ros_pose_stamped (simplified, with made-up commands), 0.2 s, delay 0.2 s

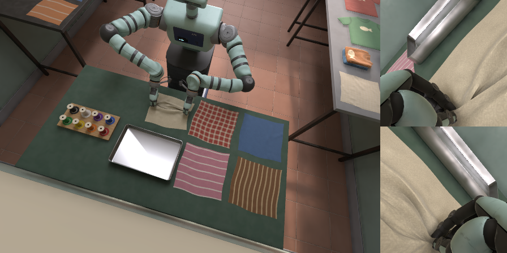R 563 -80 795, 4 0 -100, 100 4 4, 0, tips 12 40 101, 18 46 104, 3 45 103. L 557 112 796, 5 0 -100, -100 -4 -5, 0, tips 14 -38 102, 18 -48 105, 4 -47 104. Base. Camera 1092 209 1754, -42 -4 -91, -27 96 8
right_pose: {position: {x: 0.5632, y: -0.0797, z: 0.7950}, orientation: {x: 0.693, y: 0.721, z: 0.015, w: 0.016}}
right_gripper: {position: 0.0000}
right_thumb: {thumb_x: 0.0120, thumb_y: 0.0396, thumb_z: 0.1014}
right_index: {index_x: 0.0179, index_y: 0.0462, index_z: 0.1041}
right_middle: {middle_x: 0.0025, middle_y: 0.0450, middle_z: 0.1032}
left_pose: {position: {x: 0.5574, y: 0.1122, z: 0.7963}, orientation: {x: -0.722, y: 0.692, z: -0.018, w: 0.018}}
left_gripper: {position: 0.0000}
left_thumb: {thumb_x: 0.0139, thumb_y: -0.0384, thumb_z: 0.1022}
left_index: {index_x: 0.0185, index_y: -0.0478, index_z: 0.1046}
left_middle: {middle_x: 0.0044, middle_y: -0.0466, middle_z: 0.1039}
base: {forward: 0.0000, left: 0.0000, turn_left: 0.000}

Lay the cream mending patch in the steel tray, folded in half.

right_pose: {position: {x: 0.5629, y: -0.0777, z: 0.8169}, orientation: {x: 0.693, y: 0.721, z: 0.011, w: 0.012}}
right_thumb: {thumb_x: 0.0180, thumb_y: 0.0696, thumb_z: 0.0814}
right_index: {index_x: 0.0158, index_y: 0.0250, index_z: 0.0927}
right_middle: {middle_x: 0.0045, middle_y: 0.0357, middle_z: 0.0981}
left_pose: {position: {x: 0.5566, y: 0.1096, z: 0.8168}, orientation: {x: -0.719, y: 0.695, z: -0.009, w: 0.013}}
left_thumb: {thumb_x: 0.0180, thumb_y: -0.0687, thumb_z: 0.0821}
left_index: {index_x: 0.0158, index_y: -0.0243, index_z: 0.0917}
left_middle: {middle_x: 0.0040, middle_y: -0.0372, middle_z: 0.0983}
base: {forward: -0.0001, left: 0.0000, turn_left: 0.000}
